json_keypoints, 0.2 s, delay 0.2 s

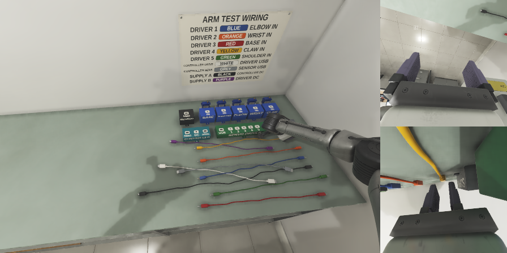R 570 -574 859, -4 -78 -63, 100 -5 0, 24. L 311 365 1218, 0 0 -100, 0 -100 0, 94. Base. Head -10 52. Camera 234 -13 1470, 61 -11 -79, -17 -98 0
{"right": {"points": [575.1, -480.8, 934.4, 548.6, -573.2, 859.3, 592.0, -575.5, 859.4]}, "left": {"points": [310.9, 365.5, 1338.2, 310.9, 308.5, 1218.2, 310.8, 422.5, 1218.2]}, "base": [0.0, 0.0, 0.000], "head": [-0.174, 0.906]}

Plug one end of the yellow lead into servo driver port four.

{"right": {"points": [575.5, -491.3, 918.7, 548.1, -583.2, 843.3, 591.5, -585.9, 843.3]}, "left": {"points": [310.6, 365.5, 1337.9, 310.5, 308.5, 1218.0, 310.5, 422.5, 1217.9]}, "base": [0.1, 0.0, 0.000], "head": [-0.173, 0.906]}
